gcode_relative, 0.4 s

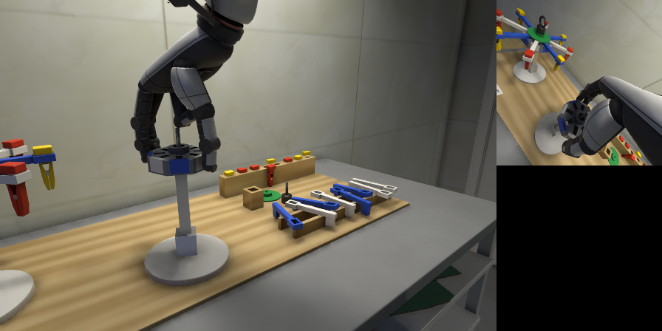R 561 357 205, -1 0 -100, 79 61 -1, 105, tips 21 3 177, 34 129 178, 9 129 178, -14 59 82, -31 59 75. Base. Camera 64 407 329, 91 -31 -29, -33 -94 -2

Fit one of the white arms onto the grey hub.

G91 G1 X-0.1 Y-0.1 Z11.5 A0.0 B0.0 C0.0 S108.5
M100 (thumb) 0.0 1.1 0.0
M100 (ring) 0.2 -1.8 7.1
M100 (little) 0.6 -3.6 5.1
